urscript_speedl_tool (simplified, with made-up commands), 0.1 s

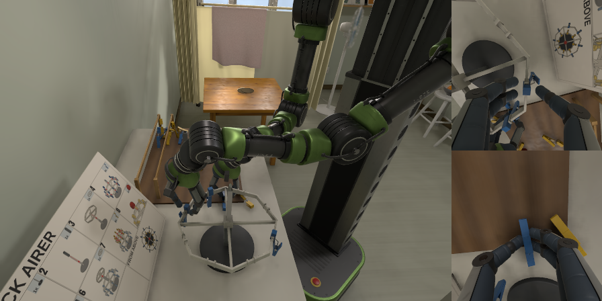R 13 636 624, -4 100 2, 100 4 0, 5, tips 0 -12 145, 12 11 147, -12 10 146. L -94 533 475, 3 100 -2, -93 3 37, 27, tips 0 23 145, 12 -22 147, -12 -21 146. Base. Camera 662, 2 58 81, 100 -3 0

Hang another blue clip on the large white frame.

right: speedl(in_tool([0.001, -0.002, -0.040, 0.00, 0.00, 0.00]), a=5)
right: rq_move(255)
right: set_thumb([0.000, 0.000, 0.000])
right: set_index([0.000, -0.010, 0.000])
right: set_middle([0.000, 0.000, 0.000])
left: speedl(in_tool([0.001, -0.002, -0.060, 0.00, 0.00, 0.00]), a=5)
left: rq_move(199)
left: set_thumb([0.000, 0.000, 0.000])
left: set_index([0.000, 0.000, 0.000])
left: set_middle([0.000, 0.000, 0.000])
set_base([0.000, 0.000, 0.00])
